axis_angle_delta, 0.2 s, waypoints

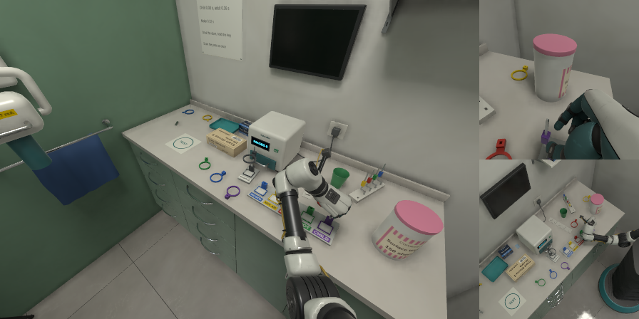R 479 -351 121, 34 -35 -88, -70 -71 1, 9, tips 15 30 125, 15 63 125, 6 44 72, -10 40 64, -22 40 56. Base. Camera 78 -6 669, 77 -2 -64, -3 -100 0

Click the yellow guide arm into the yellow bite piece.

position: -0.7 0.1 4.3; rotation: -0.21 -0.16 0.96 11.9; gripper: 0.8; thumb: 0.0 0.1 -0.1; index: 0.0 0.0 0.0; middle: 0.0 0.0 0.2; ring: 0.0 0.0 0.0; little: 0.1 0.0 0.1
base: 0.0 0.0 0.0
